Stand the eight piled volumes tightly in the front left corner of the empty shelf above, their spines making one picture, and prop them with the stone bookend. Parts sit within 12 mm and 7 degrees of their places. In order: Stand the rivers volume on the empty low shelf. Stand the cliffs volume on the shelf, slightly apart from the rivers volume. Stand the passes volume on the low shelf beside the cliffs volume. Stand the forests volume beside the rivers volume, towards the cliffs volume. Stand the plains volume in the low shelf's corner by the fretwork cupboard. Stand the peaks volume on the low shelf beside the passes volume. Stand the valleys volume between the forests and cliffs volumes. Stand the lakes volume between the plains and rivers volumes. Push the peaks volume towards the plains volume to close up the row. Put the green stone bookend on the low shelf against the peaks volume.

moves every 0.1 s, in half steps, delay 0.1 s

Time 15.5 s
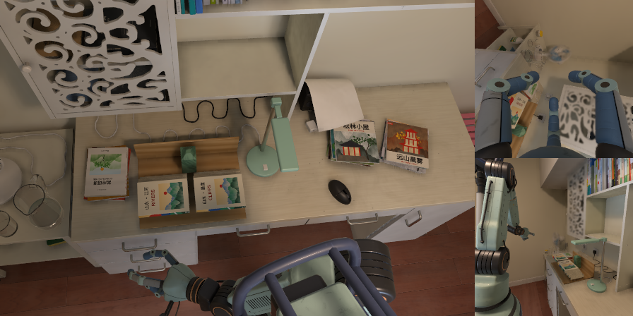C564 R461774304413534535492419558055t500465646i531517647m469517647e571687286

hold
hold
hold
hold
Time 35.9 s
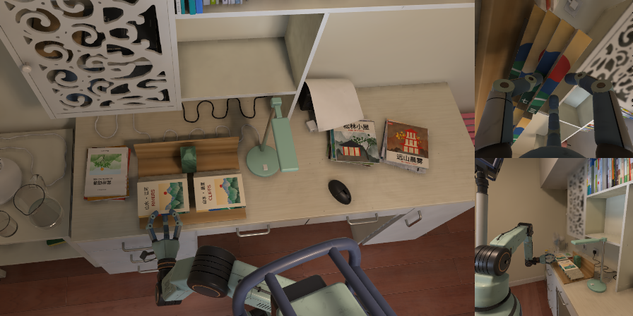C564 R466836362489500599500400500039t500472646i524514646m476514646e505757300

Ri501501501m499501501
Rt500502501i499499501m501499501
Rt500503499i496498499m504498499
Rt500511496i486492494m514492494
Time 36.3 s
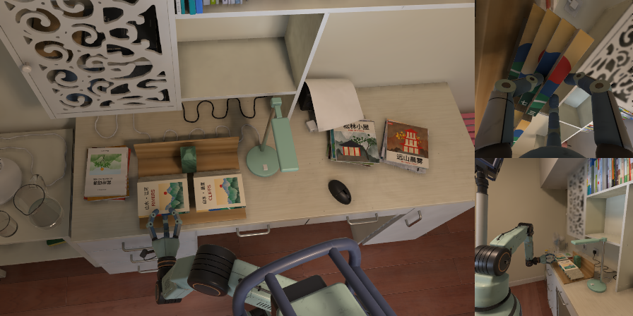C564 R466836362488500599500400500036t500474647i523513647m477513647e505757300

Rt500504499i496497499m504498499
Rt500509497i491494496m509494496
Rt500512495i491492495m509493495
R501500498t500511496i492493496m507493496
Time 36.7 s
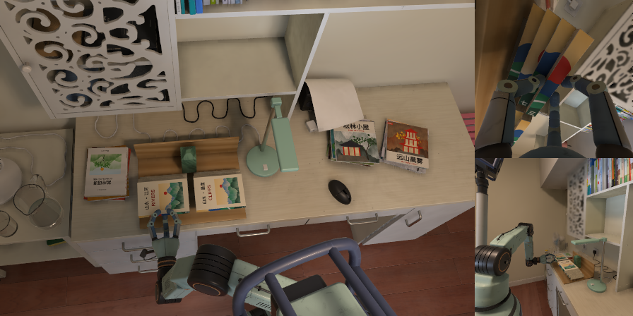C564 R466836362488500599500400500026t500477646i517511645m484511645e505757300

R501500487t500509497i496493498m504494498
R503500475t500508498i499494499m500495500
R503500469t500507498i501495500m499495500
R503500471t500505498i501497500m499497500
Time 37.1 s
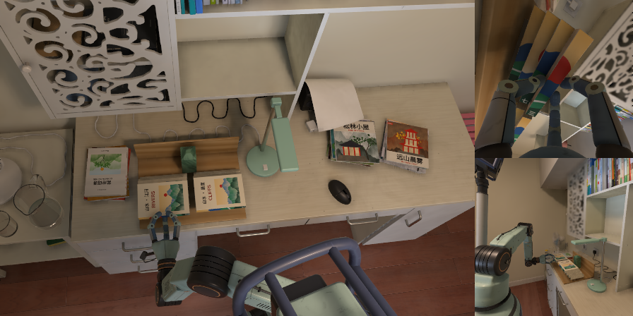C564 R466836360488500599500400500023t500477646i514511644m486510644e505756299

R503500482t500502499i500499500m500499500
Rt500499500i500501500m500501500
R500500500t500497500i502502500m498502500
Rt500495500i504502500m496502500
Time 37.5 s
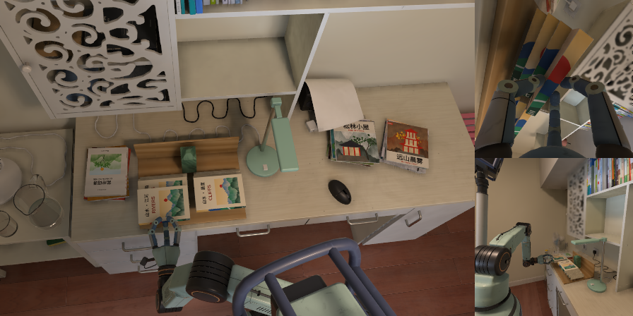C564 R466836356488500599500400500025t500475647i515512645m486511645e504756296

Rt500493500i511504501m489504501
Rt500496500
Rt500498500
R499500502i504501501m496501501
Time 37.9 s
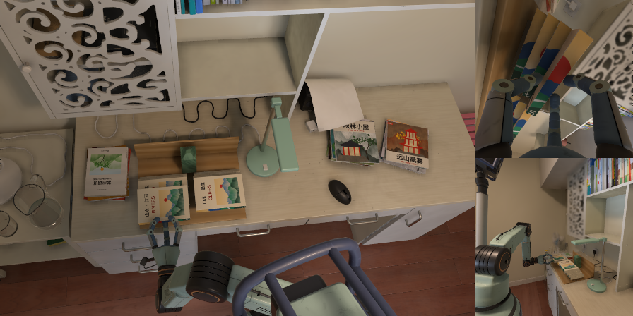C564 R466836356488500599500400500042t500469647i524515646m476515646e504756296

R498500512
R498500523
R498500527
R497500525
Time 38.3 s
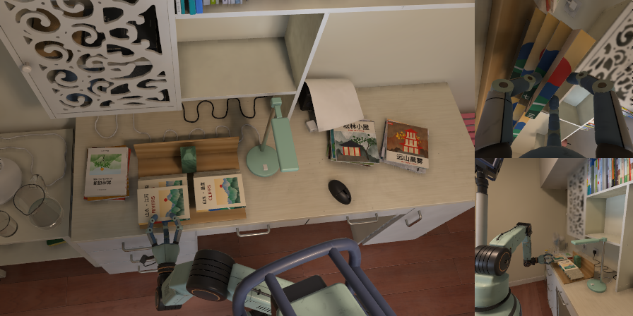C564 R466836359489500599500400500045t500469647i527516647m474515646e505756299

R498500516
hold
hold
Rt500506500i495497500m504497500
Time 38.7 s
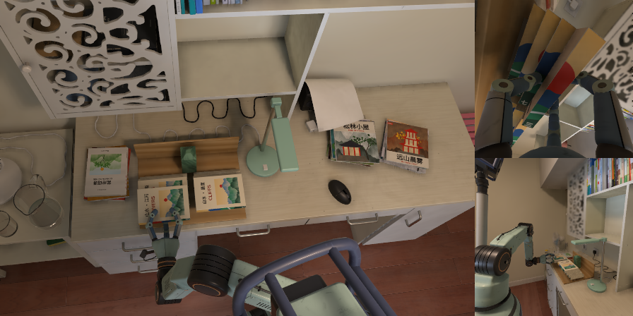C564 R466837362488500599500400500045t500469647i527516647m474515646e505757300

Rt500512500i490494500m510494500
Rt500512500i490494500
Rt500512500i489493500m510494500
Rt500506497i494496497m505497497
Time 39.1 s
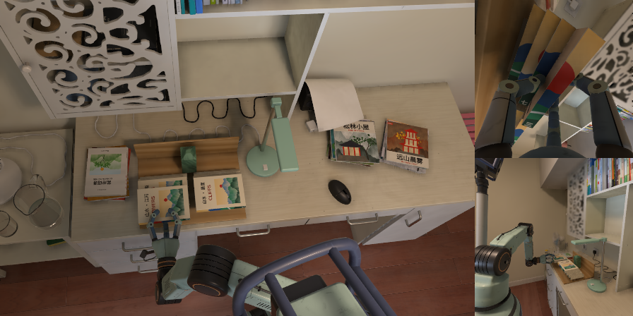C564 R466837362488500599500400500029t500477648i519512647m481512647e505757300

Rt500516491i483488488m517489489
Rt500526484i473482478m527482479
Rt500528483i475481479m525482480
Rt500531482i481481484m519481484
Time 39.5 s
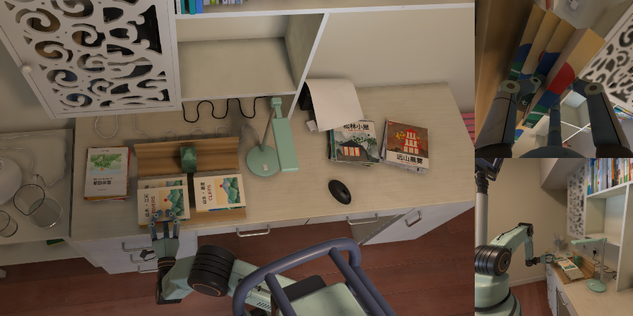C564 R466837362488500599500400500015t500478646i506510641m493510641e505757300

Rt500530483i487480488m514480487
hold
Ri488479488m513479487
hold
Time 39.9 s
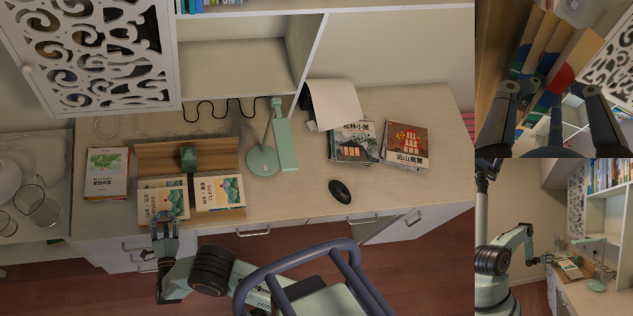C564 R466837362488500599500400500014t500478646i506510642m494510642e505756300

Rt500530482i489478487m512478486
hold
Ri490478488m511478487
hold
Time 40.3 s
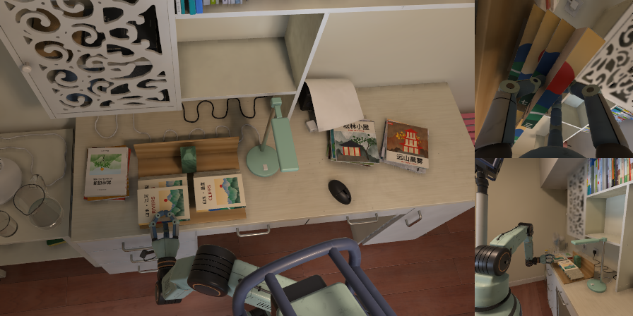C564 R466836362488500599500400500014t500478646i506510642m494510642e505756300

Rt500531482i492478489m509477488
R500492500
R501478498t500531481i493477489m508477488
R501458498
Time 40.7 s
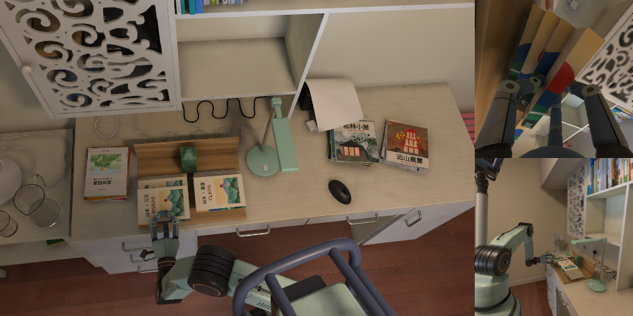C564 R466836362488500599500400500013t500477646i506509642m493509642e505756300

R504438501499500502500i495478490m507477489
R509428510498500510500
R514428520499502525500t500533480i496478491m505477489
R518432531498502533500
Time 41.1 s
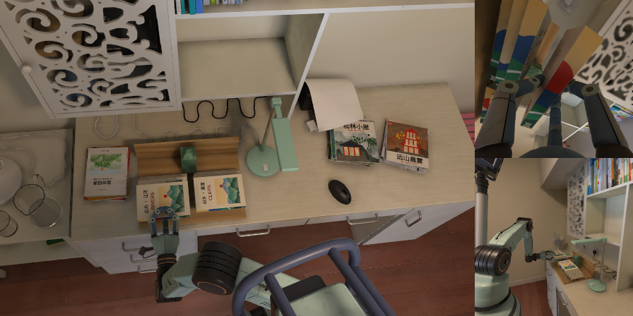C564 R467823363488501599505400502013t500476647i506508642m494508642e510742301

R521432536497500535500t500534480i497478491m504477490
R522432538497500537500
R523434541497502537500
R521434540497502535500
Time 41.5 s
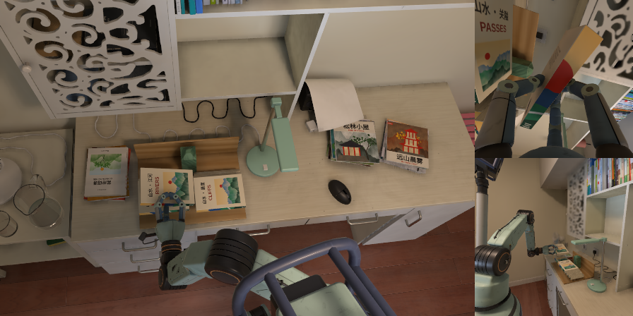C564 R472808371488501599532405505013t500476647i507508642m493507642e519729304

R523434541499502536500
R521434540498500538500
R521436540497500537500
R523434541497500537500
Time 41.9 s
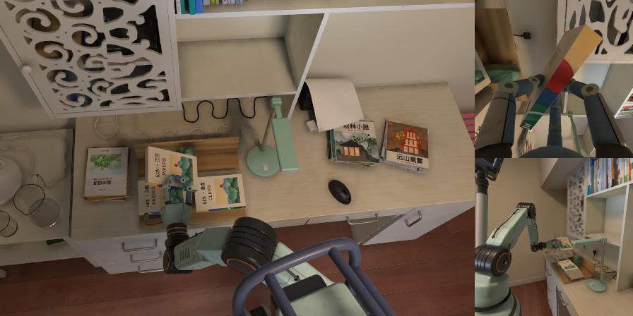C564 R476794379489500599556418507013t500476647i507507642m493507642e528719307

R524434539497500537500
R524436537497500537500t500535479i497478492
R523440535497500535500
R523444535497502535500
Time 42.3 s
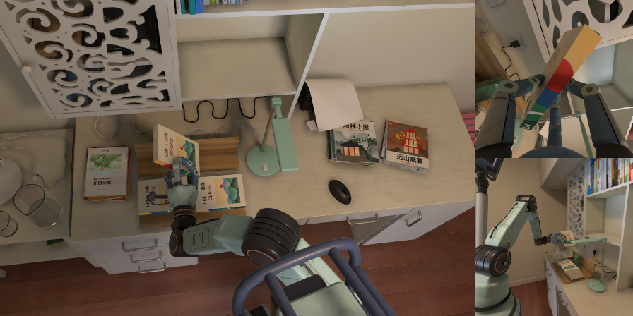C564 R482780388488501599577437510013t500476647i507508643m493507642e538710308

R524446533497502537500
R525448531497500537500i497478491m504478491
R525450529497500535500
R532444534497500535500
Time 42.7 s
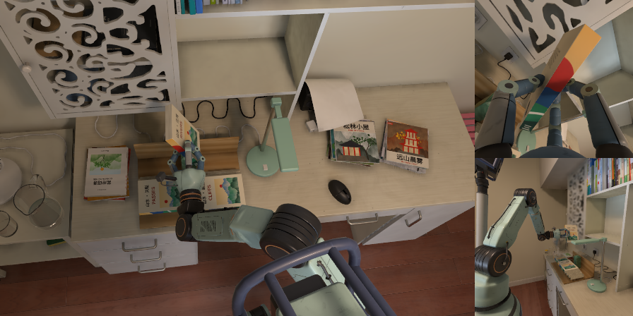C564 R486771394489501599590457511013t500476647i507508643m493507642e545705308

R541432539497500537500
R548430542497500535500
R550436538498502533500
R541452526498500527500t500535478i498478491m503478491
